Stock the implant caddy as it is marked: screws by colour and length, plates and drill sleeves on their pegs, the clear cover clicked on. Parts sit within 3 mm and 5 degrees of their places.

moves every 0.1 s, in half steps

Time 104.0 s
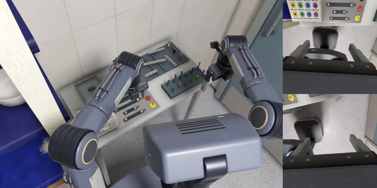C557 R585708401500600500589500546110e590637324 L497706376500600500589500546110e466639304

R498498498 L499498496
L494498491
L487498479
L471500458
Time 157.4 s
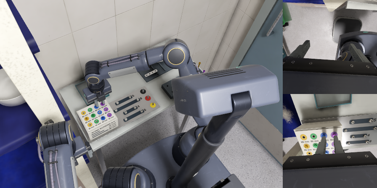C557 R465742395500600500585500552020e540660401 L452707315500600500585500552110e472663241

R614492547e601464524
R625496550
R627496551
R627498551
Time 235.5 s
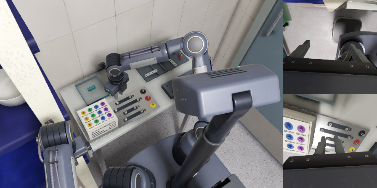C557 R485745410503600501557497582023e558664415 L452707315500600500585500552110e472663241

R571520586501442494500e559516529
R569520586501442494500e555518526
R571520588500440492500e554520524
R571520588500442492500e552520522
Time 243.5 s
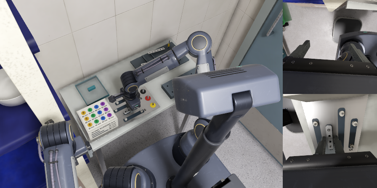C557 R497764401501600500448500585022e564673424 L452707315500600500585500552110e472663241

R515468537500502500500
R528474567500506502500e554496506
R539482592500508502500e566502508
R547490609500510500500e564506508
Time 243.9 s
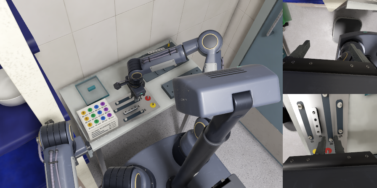C557 R503759417500600500451500587022e574672425 L452707315500600500585500552110e472663241

R547492615502510500500e556508506
R549492618502510500500e550512506
R549492618500510500500
R549492618500512500500
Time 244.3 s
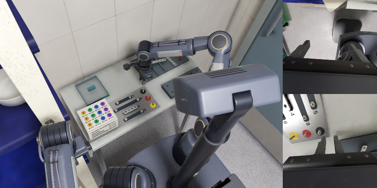C557 R513758442500600499458501591022e585674426 L452707315500600500585500552110e472663241

R549492618502512500500
R547492615502510500500
R547492615500510500500e511530515
R542496603500510500500e504534517
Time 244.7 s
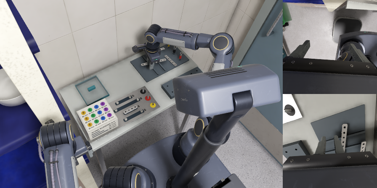C557 R523756466500600499465501594022e589679428 L452707315500600500585500552110e472663241

R536500585502508499500e499530514
R526506560502506499500
R514512533
R505512514
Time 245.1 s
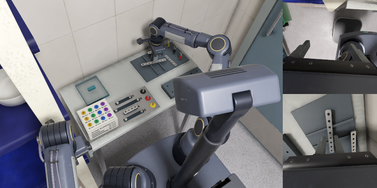C557 R528758477500600499469501595022e589684431 L452707315500600500585500552110e472663241

hold
hold
hold
hold
R500510498
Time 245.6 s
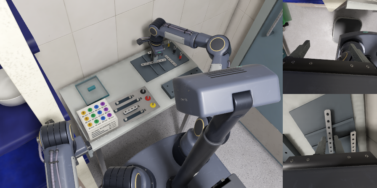C557 R527759477500600500469500595022e588685431 L452707315500600500585500552110e472663241

R500520498
R502526499
R502522499
R500518498
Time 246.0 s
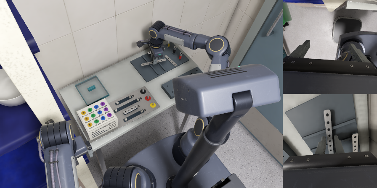C557 R527764477500600500469500595022e588687432 L452707315500600500585500552110e472663241

R500510498
R500504498
hold
hold
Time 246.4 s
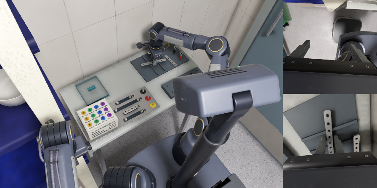C557 R527765477500600500469500595022e588687432 L452707315500600500585500552110e472663241

R502498499500500500478
hold
hold
hold
R500498500
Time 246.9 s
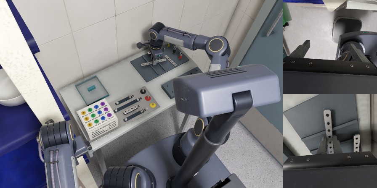C557 R528765477500600500469500595015e588687432 L452707315500600500585500552110e472663241

hold
hold
hold
R498488491
R493480480
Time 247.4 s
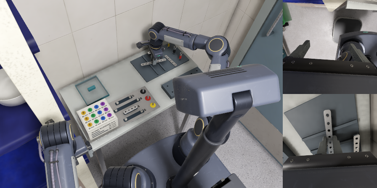C557 R527765477500600500469500595015e588687432 L452707315500600500585500552110e472663241

R477476453502496500500
R463482425500492500500
R451484401500490500500e495472488
R446486389500488502500e488474489
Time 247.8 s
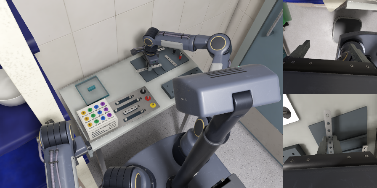C557 R520761463501600500464500593015e588681429 L452707315500600500585500552110e472663241

R441486382500488502500e478474488
R442488380498488500500e468476490
R442490378498488500500e459480492
R443492382500488500500e452484492
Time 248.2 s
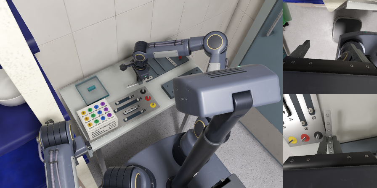C557 R506759435500600500455500589015e581676427 L452707315500600500585500552110e472663241

R443494382500488500500e446488493
R446496387498488500500e442492492
R453502399498490501500e442496492
R463506418500492502500e450500494
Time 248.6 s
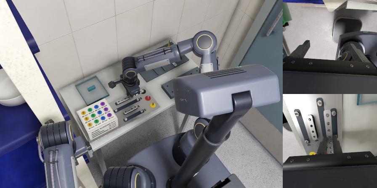C557 R495759413500600500449500586015e569674425 L452707315500600500585500552110e472663241

R478510449e466506497
R488514472
R498510491
hold
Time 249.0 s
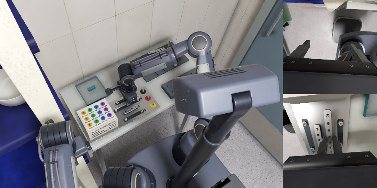C557 R493761408500600500448500585015e564675425 L452707315500600500585500552110e472663241

hold
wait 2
R502500499
R500504498
R500510498
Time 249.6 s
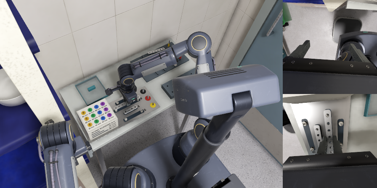C557 R493762408500600500448500585015e564675425 L452707315500600500585500552110e472663241

R500514498
R502514499
R502512499
R502510499
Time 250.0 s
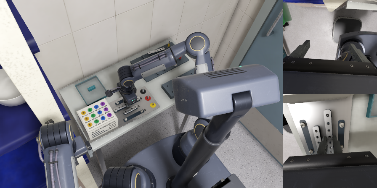C557 R493765408500600500448500585015e563677426 L452707315500600500585500552110e472663241

R502510500
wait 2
R502500499500500500510
R502500499500500500507
hold
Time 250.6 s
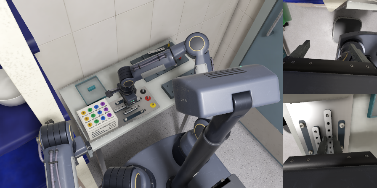C557 R493766408500600500448500585015e563677426 L452707315500600500585500552110e472663241

hold
hold
hold
hold
R504486501
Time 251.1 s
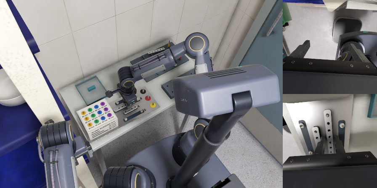C557 R493766408500600500448500585023e563677426 L452707315500600500585500552110e472663241

R508472508500502500500
R524466529500512500500
R543468552500524500500
R561476575500540500500e571482497
